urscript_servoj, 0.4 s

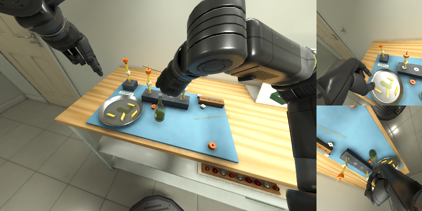R joints 116 35 -70 124 76 -100 -77, 480 -110 230, 97 -12 -21, -16 33 -93, 0, tips 18 39 106, 20 52 108, 6 44 64, -10 42 58, -22 41 52. L joints 149 39 -107 105 94 -79 90, 507 130 251, 9 -24 -97, -94 -34 0, 9, tips 15 -30 124, 15 -64 126, 7 -44 74, -10 -40 66, -21 -39 60. Torso joints 183. Base. Head -8 35. Camera 162 -12 408, 71 -11 -70, -14 -99 2
servoj([2.0325, 0.6120, -1.2163, 2.1696, 1.3192, -1.7396, -1.3429]) # right
rq_move(255) # right
set_thumb([0.018, 0.039, 0.106]) # right
set_index([0.020, 0.052, 0.108]) # right
set_middle([0.006, 0.044, 0.064]) # right
set_ring([-0.010, 0.042, 0.058]) # right
set_little([-0.022, 0.041, 0.052]) # right
servoj([2.5940, 0.6787, -1.8623, 1.8401, 1.6454, -1.3721, 1.5632]) # left
rq_move(230) # left
set_thumb([0.015, -0.030, 0.124]) # left
set_index([0.015, -0.064, 0.126]) # left
set_middle([0.007, -0.044, 0.074]) # left
set_ring([-0.010, -0.040, 0.066]) # left
set_little([-0.021, -0.039, 0.060]) # left
set_torso([0.183])
set_base([0.000, 0.000, 0.0000])
set_head([-0.1382, 0.6106])

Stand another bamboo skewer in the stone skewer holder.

servoj([2.0559, 0.6146, -1.3036, 2.2046, 1.1553, -1.7204, -1.5784]) # right
set_thumb([0.018, 0.042, 0.104]) # right
set_index([0.020, 0.049, 0.106]) # right
set_middle([0.006, 0.045, 0.065]) # right
set_ring([-0.010, 0.041, 0.058]) # right
set_little([-0.021, 0.041, 0.052]) # right
set_thumb([0.015, -0.029, 0.124]) # left
set_little([-0.022, -0.039, 0.059]) # left
set_base([0.000, 0.000, -0.0002])
